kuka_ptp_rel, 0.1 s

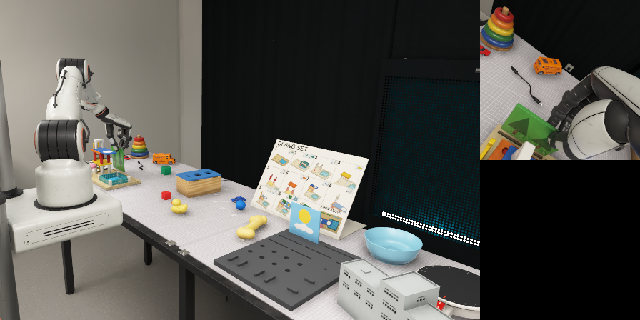R joints -61 54 59 -60 59 67, 547 654 149, 6 4 -100, 100 4 6, 1, tips 21 54 177, 34 77 178, 9 76 178, -14 61 79, -31 60 72. Torso joints 518. Base. Camera -312 -1126 587, 67 70 -25, 73 -68 3

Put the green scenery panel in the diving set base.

GRIP(0.0)
